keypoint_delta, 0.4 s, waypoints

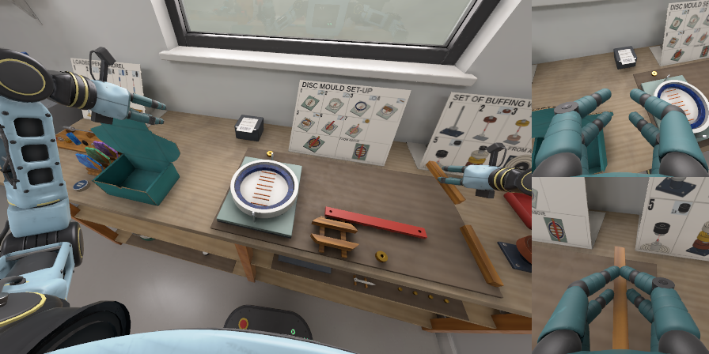R 596 432 385, 5 68 73, 100 -1 -6, 0, tips 19 -7 130, 19 7 130, -19 15 131, -19 -16 131. L -291 237 429, 35 64 68, 89 0 -46, 24, tips 19 20 131, 19 -20 131, -19 -20 131, -19 20 131. Base. Camera 558, 0 76 65, 100 0 0

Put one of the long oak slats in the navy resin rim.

R392499509444501488443501500t500501499i500497499m500495499r500504499 L500500500496500502504500498t500500500r500500500 B500500500
